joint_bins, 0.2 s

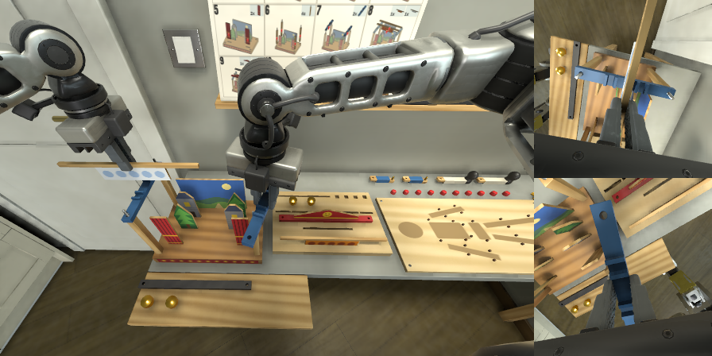R joints 98 23 -97 112 -84 84 -66, 356 -34 274, -1 0 -100, -43 -90 0, 19. L joints 80 48 -70 96 85 -103 128, 470 244 297, 0 -1 -100, 99 -13 0, 7. Torso joints 479. Base. Head -7 47. Camera 119 -9 592, 68 -8 -73, -12 -99 0

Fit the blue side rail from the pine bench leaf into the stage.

126 119 131 92 129 133 67 25 128 128 128 128 128 128 128 0 128 128 128 128 128 128
